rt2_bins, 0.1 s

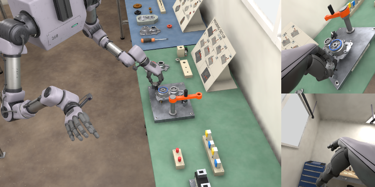R 568 -330 464, 88 -15 -44, 32 -50 80, 96, tips 15 -12 123, 26 105 124, 5 106 125, -16 106 122, -40 102 103. L 292 382 81, 0 1 -100, -92 -40 0, 20, tips 15 -29 124, 22 -67 126, 5 -62 124, -12 -42 56, -28 -40 51. Base. Camera 1238 -793 1333, -51 56 -66, 78 63 -7

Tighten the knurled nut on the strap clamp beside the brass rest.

0 128 128 128 128 128 128 0 128 128 128 128 128 128 128 128 128 128 128 128 128 128 128 128 128 128 128 128 128 203 128 133 129 128 125 129 128 126 128 128 128 128 128 128 128 128 128 128
